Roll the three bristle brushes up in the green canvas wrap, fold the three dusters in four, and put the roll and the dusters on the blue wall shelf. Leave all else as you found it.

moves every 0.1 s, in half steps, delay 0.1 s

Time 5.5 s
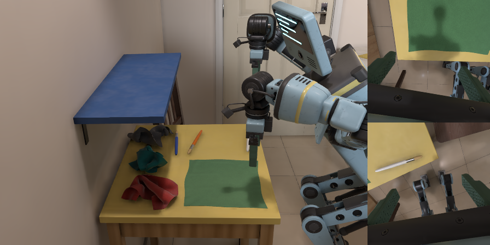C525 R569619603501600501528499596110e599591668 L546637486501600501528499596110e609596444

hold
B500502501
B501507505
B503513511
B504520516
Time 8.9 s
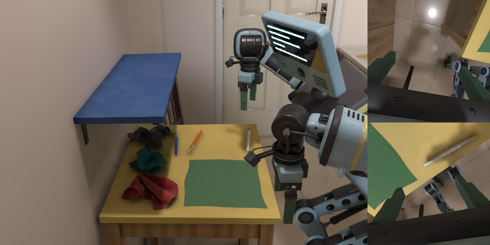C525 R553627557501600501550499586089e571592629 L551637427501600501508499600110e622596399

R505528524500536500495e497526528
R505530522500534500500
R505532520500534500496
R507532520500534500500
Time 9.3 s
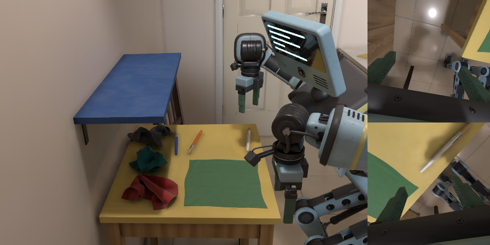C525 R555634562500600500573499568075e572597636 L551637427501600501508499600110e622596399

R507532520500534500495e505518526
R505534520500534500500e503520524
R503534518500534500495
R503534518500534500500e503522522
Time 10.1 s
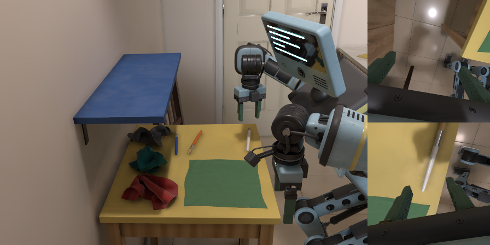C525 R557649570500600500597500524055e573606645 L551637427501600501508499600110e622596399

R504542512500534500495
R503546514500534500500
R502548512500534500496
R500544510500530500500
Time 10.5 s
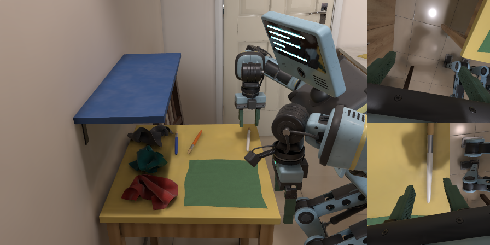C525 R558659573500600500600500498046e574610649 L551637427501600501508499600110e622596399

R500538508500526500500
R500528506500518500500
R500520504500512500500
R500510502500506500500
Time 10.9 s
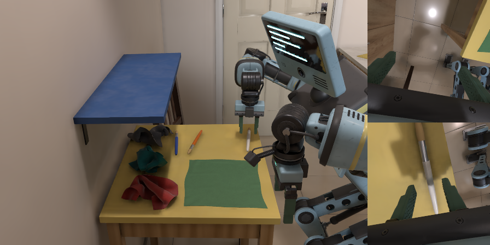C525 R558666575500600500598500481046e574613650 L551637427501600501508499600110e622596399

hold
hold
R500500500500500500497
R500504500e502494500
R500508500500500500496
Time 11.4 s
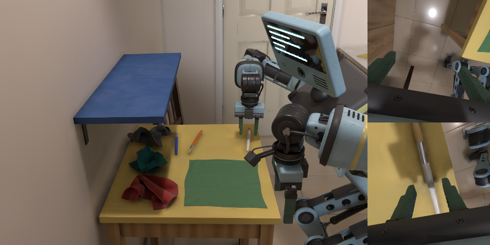C525 R558667575500600500598500479045e574613650 L551637427501600501508499600110e622596399

R500510500
R502512500
R500510500
R500510500500500500497
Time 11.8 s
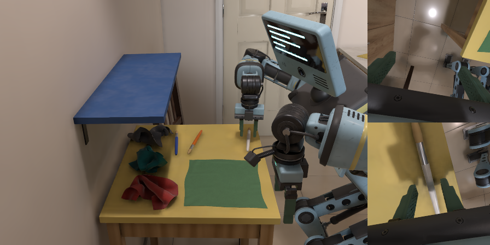C525 R558669575500600500598500479041e574613650 L551637427501600501508499600110e622596399

R500510500
R500512500
R500510500
R500510500500500500496
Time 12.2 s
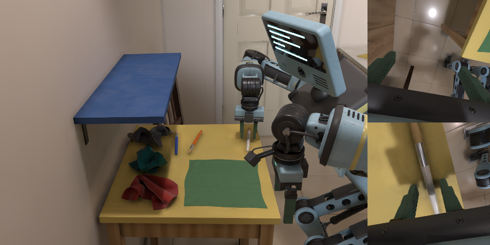C525 R558671575500600500598500479038e574615650 L551637427501600501508499600110e622596399

R500510500
R500512500
R500512500
R500510500498500500496
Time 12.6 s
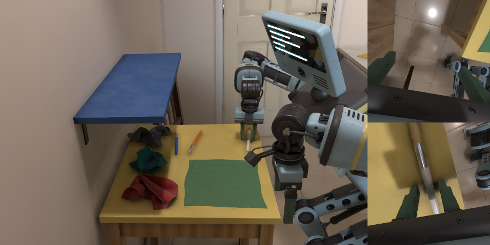C525 R558673575500600500598500479034e574615650 L551637427501600501508499600110e622596399

R500500500500500500500
hold
hold
hold
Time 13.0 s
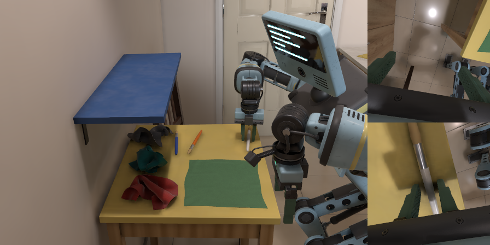C525 R558674575500600500598500479030e573616650 L551637427501600501508499600110e621596399

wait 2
R500498500498500500497
R500496500
hold
R500498500500500500497
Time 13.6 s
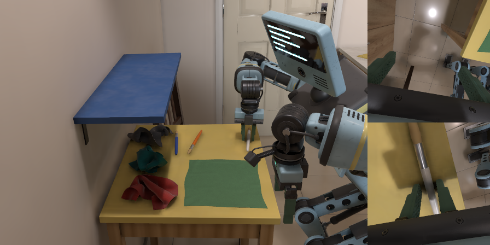C525 R558673575500600499598500479027e574616651 L551637427501600501508499600110e622596399

R500500500
R500500500500500500497
hold
R500500500500500500497
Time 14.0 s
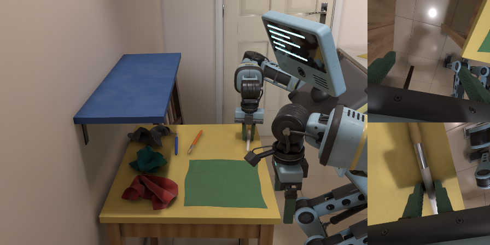C525 R558673575500600499598500479021e574616651 L551637427501600501508499600110e622596399

hold
R500500500500500500497
hold
R500500500500500500497
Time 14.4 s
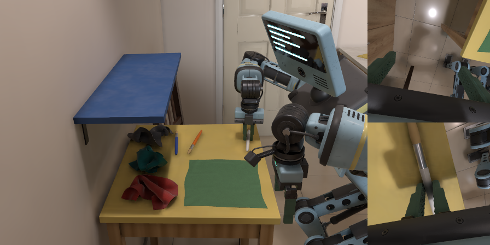C525 R558673575500600499598500479013e574616651 L551637427501600501508499600110e622596399

hold
R500500500500500500497
hold
R500500500500500500497
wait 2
R498482496502494500500
R496464490502490500500
R491454482502484502500
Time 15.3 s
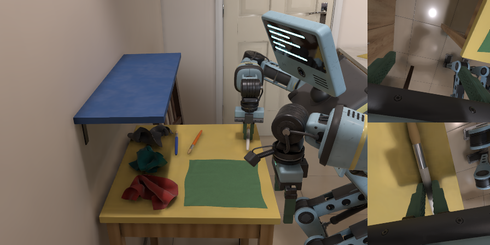C525 R558669574500600500598500483013e573614649 L551637427501600501508499600110e622596399

R489456478502476502500
R483466471500470500500
R481476465500466500500
R478484461500466500500
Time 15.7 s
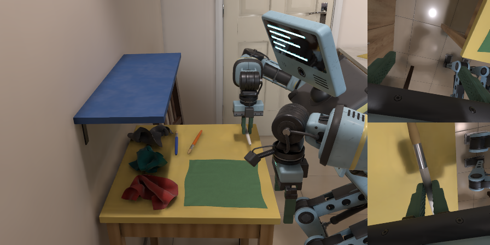C525 R554662568499600500600501503013e570611643 L551637427501600501508499600110e622596399

R478486459500466500500e476490455
R476488455500464500500
R476490455500464500500
R476492453500464500500
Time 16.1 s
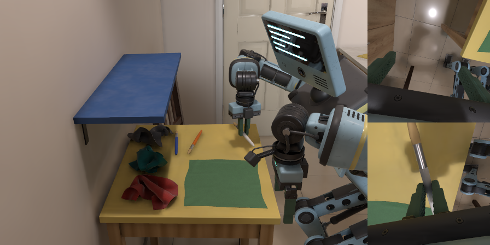C525 R550659560500600501596500526013e566610636 L551637427501600501508499600110e622596399

R476494453500466500500
R476496453500466500500
R474496453500464500500
R474498453500464500500
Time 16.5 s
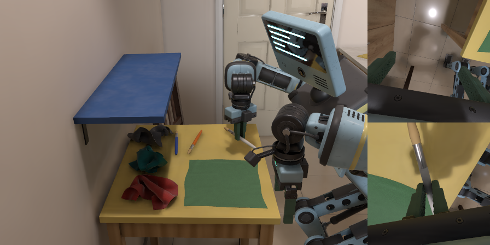C525 R544658549500600501584500554013e559611623 L551637427501600501508499600110e622596399

R476500455500466500500
R476502453500466502500
R474502451500464502500
R474504449500464500500e490502448
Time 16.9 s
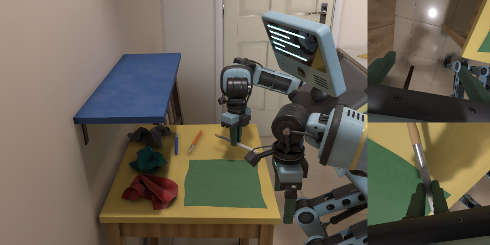C525 R539658540500600501570500571013e557612615 L551637427501600501508499600110e622596399

R474506449500464500500
R474510449500464500500
R474512449500466500500
R476514453500466500500
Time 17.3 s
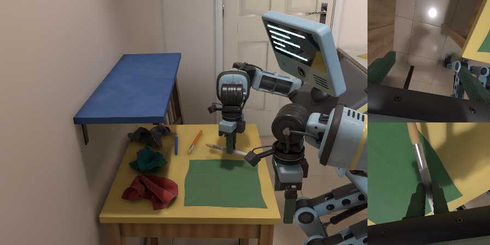C525 R533660527500600501546499589013e554614600 L551637427501600501508499600110e622596399

R478516455500464502500
R480520459500464502500
R482524463500466500500
R485530473498472500500
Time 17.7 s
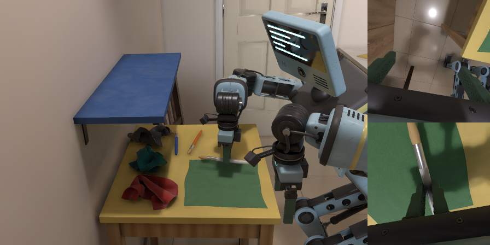C525 R528664519500600501521499598013e554618590 L551637427501600501508499600110e622596399

R491534480498480500500
R496536490500490500500
R498532494500494502500
R498518496
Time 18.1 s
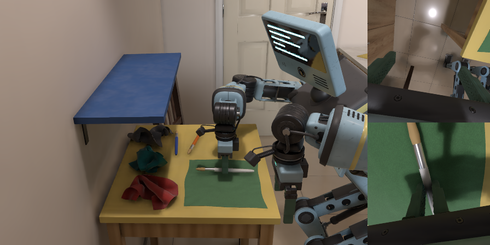C525 R527671516500600501512499599013e553621588 L551637427501600501508499600110e622596399

hold
R500500500
hold
R500500502500500500509
hold
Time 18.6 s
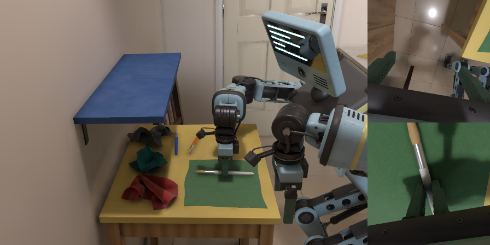C525 R527672516499600500511500599016e553623588 L551637427501600501508499600110e622596399

R498502500
R498502500
hold
hold
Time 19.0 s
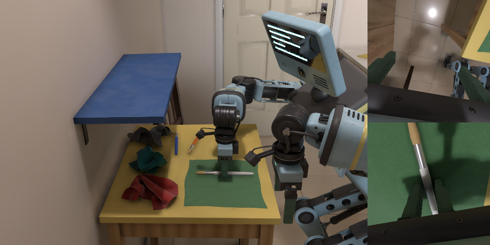C525 R527673516499600500510500599022e553623588 L551637427501600501508499600110e622596399

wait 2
R500480500500504498503
R500462502500506498505
R502458504500512500500
R500466508500518500500
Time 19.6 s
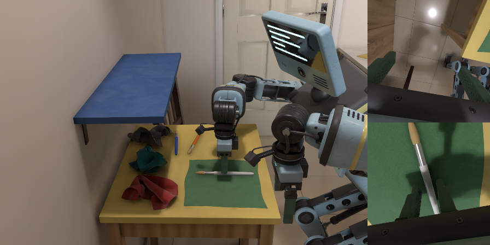C525 R527667516500600500515500599027e553620588 L551637427501600501508499600110e622596399

R497476516500526498500
R493484524500532498504
R491488532500534500500
R488490541500534500500
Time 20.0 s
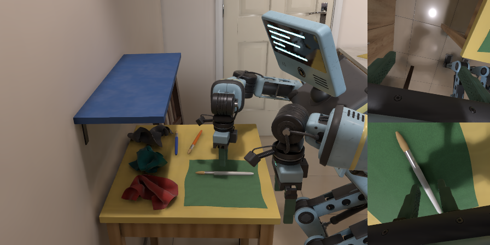C525 R526663520501600500534500594031e554618590 L551637427501600501508499600110e622596399

R486492547500534500500
R482494551500534500504
R482494553500534500500e504490546
R480496555500536500500e506486546
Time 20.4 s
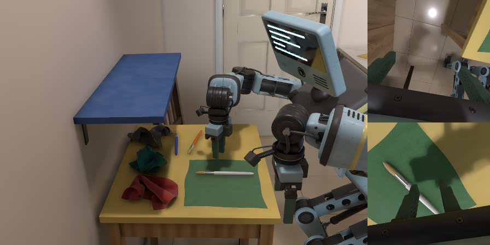C525 R522661531500600500559500581035e554616601 L551637427501600501508499600110e622596399

R480496555500536500500e504494540
R480498553500534500505e504502540
R482498551500534500500e503498534
R482498547500534500500
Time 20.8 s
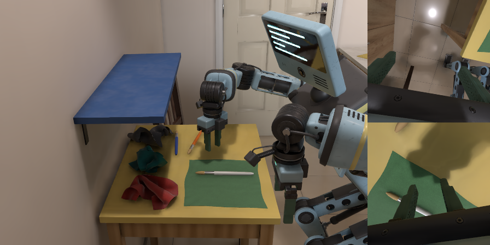C525 R518660543500600500578500563040e555615610 L551637427501600501508499600110e622596399

R484498543500534500500
R484502541500534500500
R484502541502534500500
R484504539500536500500
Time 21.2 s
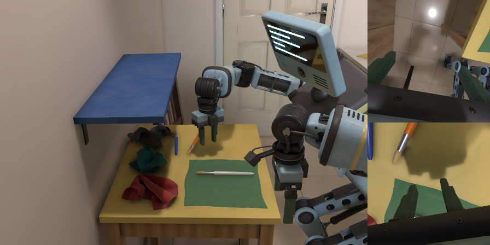C525 R514661552500600500591500541040e556615616 L551637427501600501508499600110e622596399

R484504539500534500500
R483506537500534498500
R483506537500534500500
R483508537500534500500
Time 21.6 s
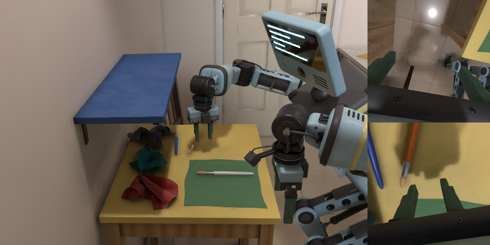C525 R511662560500600500599500516040e557616621 L551637427501600501508499600110e622596399

R483510537500534500500
R483512537500536500500
R483514537500536500500
R483514537500534500500
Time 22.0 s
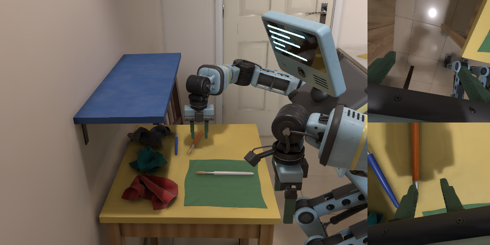C525 R507664568500600500599500489040e558617625 L551637427501600501508499600110e622596399

R485516533500530500500
R489516526500524500497
R493520518500518500500e502500508
R494520512500512500500e502500506
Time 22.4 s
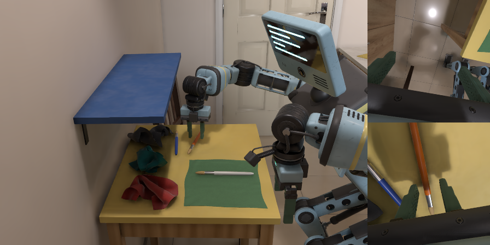C525 R505667573500600500596500472037e559618628 L551637427501600501508499600110e622596399

R496512508500506500500e500504504
hold
R500500500
hold
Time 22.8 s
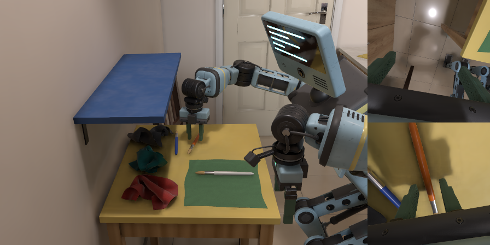C525 R504670575500600500595499468037e559619628 L551637427501600501508499600110e621596399

hold
hold
R500508500500500500497
R500514498
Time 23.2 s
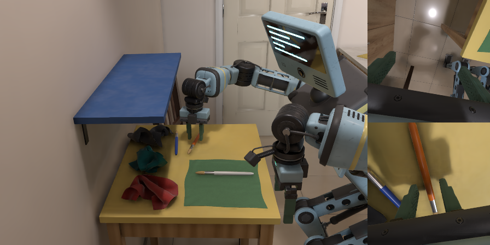C525 R505670575500600500595500468036e559619629 L551637427501600501508499600110e622596399

R498518498502498500497
R498516498502498500497
R500510500500500500497
R500504500500500500497
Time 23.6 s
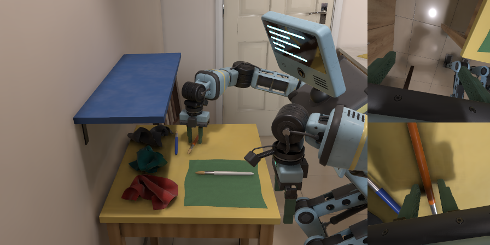C525 R504673574500600501595500469030e559620628 L551637427501600501508499600110e622596399

hold
R500500500
R500500500500500500497
hold
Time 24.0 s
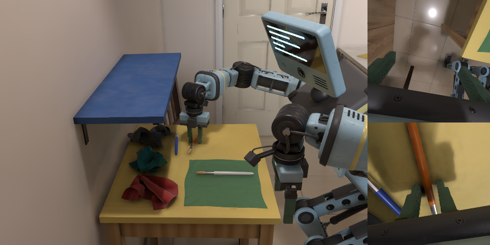C525 R504673574500600501595500469025e559621628 L551637427501600501508499600110e622596399

R500500500500500500497
hold
R500500500500500500497
hold
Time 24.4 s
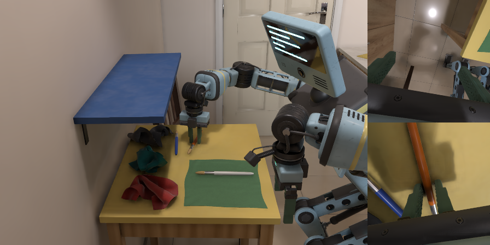C525 R504673574500600501595500469019e559621628 L551637427501600501508499600110e622596399

R500500500500500500497
hold
R500500500500500500497
hold
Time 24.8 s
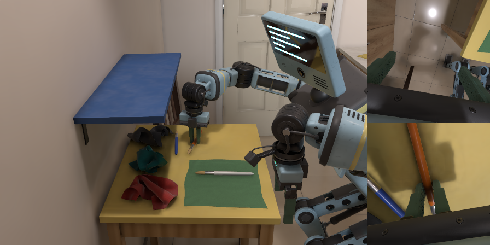C525 R504673574500600501595500469014e559621628 L551637427501600501508499600110e622596399

R500500500500500500497
hold
R500500500500500500497
hold
R500500500500500500497
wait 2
R504480498498496500500
R508462494498490500500
R510456488500484502500
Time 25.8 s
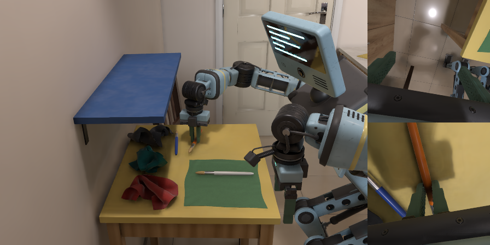C525 R505669574500600500596500472013e559619628 L551637427501600501508499600110e622596399

R513462481500480502500
R515472477500474500500
R517482473500468500500
R519488469500464500500
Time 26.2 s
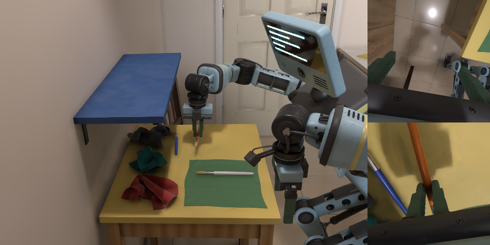C525 R508663569500600500600500491013e559616626 L551637427501600501508499600110e622596399

R519490467500464500500
R517492465500466500500
R517494463500466500500
R518494461500464500500
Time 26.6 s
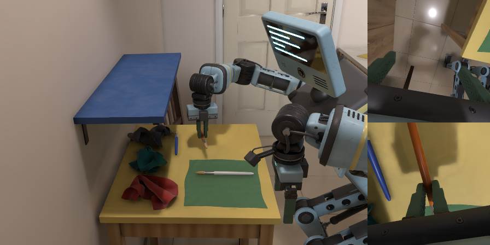C525 R512661562500600500598500517013e558616623 L551637427501600501508499600110e622596399

R518496461500464500500
R516496461500466500500
R516498461500466500500
R516498461500466500500e495492474
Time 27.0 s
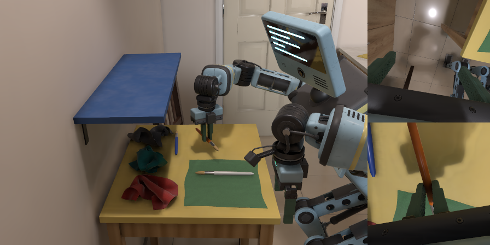C525 R515660554500600500592500539013e557616619 L551637427501600501508499600110e622596399

R517498463500464500500
R515498463500464500500
R516502461500466500500
R516502459500466500500
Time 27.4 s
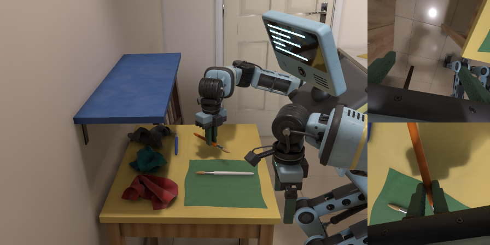C525 R518660546500600500578500562013e556615614 L551637427501600501508499600110e622595399

R516502459500466500500
R518504459500466500500
R518504459500464500500
R516506459500464500500
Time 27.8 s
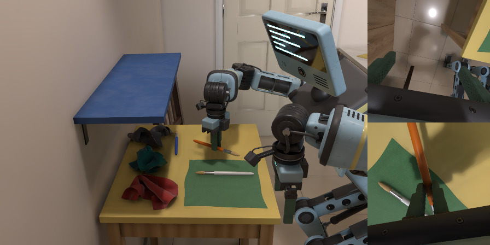C525 R522661538500600500560500580013e554616608 L551637427501600501508499600110e622595399

R516508459500466500500
R514510461500466500500
R513512463500466502500
R511514468500466502500
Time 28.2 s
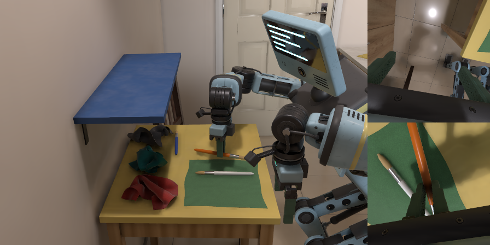C525 R526663528500600500534500594013e553617599 L551637427501600501508499600110e622595399

R509516472500466500500
R505522476500472500500
R503530484498480500500
R502534490500488500500
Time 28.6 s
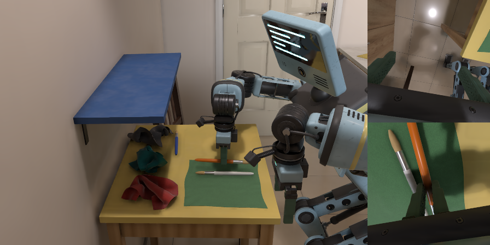C525 R527667523500600500515500599013e553619596 L551637427501600501508499600110e622595399

R500532496500494500500
R500520498
R500506500
hold
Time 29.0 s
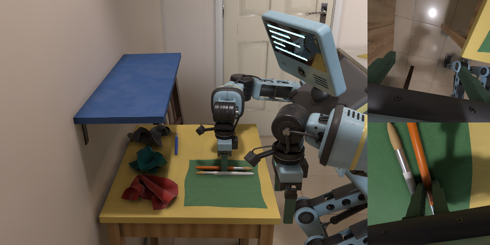C525 R527672522500600500511500599013e552623595 L551637427501600501508499600110e622595399

hold
R500502500500500500506
hold
R498502500
hold
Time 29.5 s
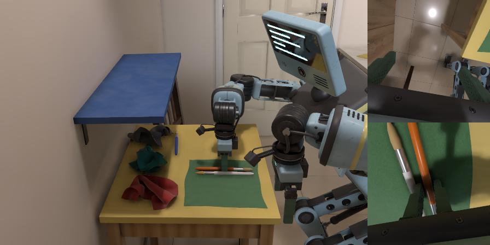C525 R527672522500600500511500599019e552623595 L551637427501600501508499600110e622595399

hold
hold
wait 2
R502482500500502500500
R502464502502504500503
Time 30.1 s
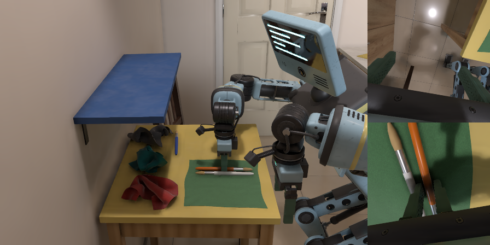C525 R527673522500600500511500599019e552623595 L551637427501600501508499600110e622595399

R500460504502510502503
R498466508500516502500
R491476518498524502500
R485486527498530504504e503484524
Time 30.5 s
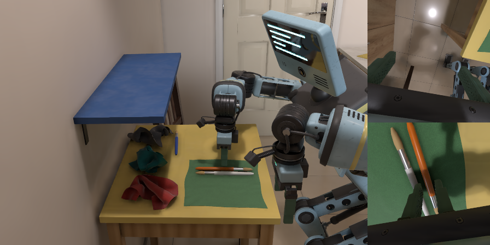C525 R527664524499600500520500598022e553618596 L551637427501600501508499600110e622595399

R477492533498534506500e503486530
R472492539498534506503e503492534
R466494547498534506500e503492536
R464494551498534506500
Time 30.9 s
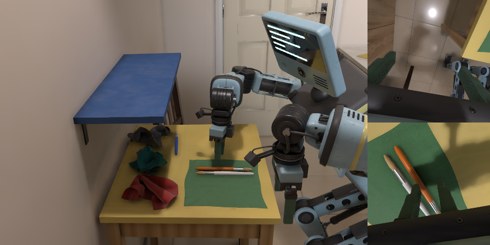C525 R523663530495600500541502591029e554616601 L551637427501600501508499600110e622596399

R462496554498532504500
R460496554498532504505
R460498552498534506500
R460498552498534506500
